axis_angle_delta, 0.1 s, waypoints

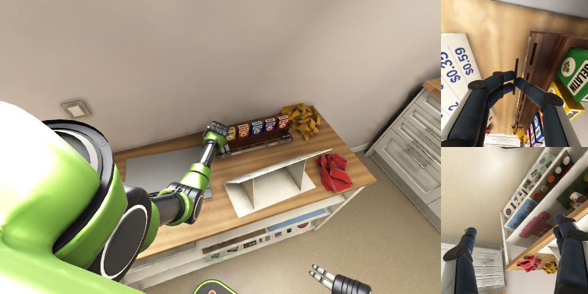R 376 -248 117, 31 18 -93, -1 98 18, 126, tips 0 -75 146, 12 74 147, -12 74 147. L 674 361 107, 14 -16 -98, 68 74 -2, 0, tips 0 9 145, 12 -7 146, -12 -7 146. Base. Head 32 52. Camera 114 26 975, 51 33 -79, 53 -85 -1

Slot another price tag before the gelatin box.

right position: -0.6 0.5 0.4; rotation: -0.69 -0.72 0.02 0.7
left position: -0.6 0.5 0.2; rotation: -0.72 -0.69 0.08 0.6; thumb: 0.0 -1.1 -0.5; index: 0.0 1.0 -0.5; middle: 0.0 0.9 -0.4
base: 0.0 0.0 0.0
